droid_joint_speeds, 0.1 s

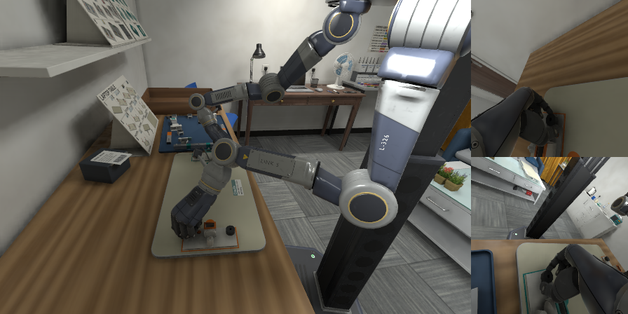R joints 20 45 -48 38 54 -104 -144, 449 -204 833, 0 0 -100, -88 48 0, 12, tips 15 27 124, 15 64 125, 7 43 74, -10 40 66, -21 39 59. L joints 45 11 -66 83 -25 -74 72, 474 220 833, 0 0 -100, -70 -72 0, 12, tips 15 -27 124, 15 -65 125, 6 -43 74, -9 -40 66, -21 -39 59. Torso joints 709. Base. Camera 339 600 1298, 5 -86 -51, -99 -9 5

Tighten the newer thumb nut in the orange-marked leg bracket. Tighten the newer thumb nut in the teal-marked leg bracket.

[0.00, 0.00, 0.00, 0.00, 0.00, 0.00, 0.00, 1.00, 0.010, 0.064, -0.021, 0.010, -0.064, -0.024, 0.000, 0.000, -0.010, 0.000, -0.010, -0.010, 0.000, 0.000, 0.000, 0.00, 0.00, 0.00, 0.00, 0.00, 0.00, 0.00, 1.00, 0.000, 0.000, 0.000, 0.000, 0.000, 0.000, 0.000, 0.000, 0.000, 0.000, 0.000, 0.000, 0.010, 0.000, 0.000, 0.000, 0.000, 0.000, 0.00]
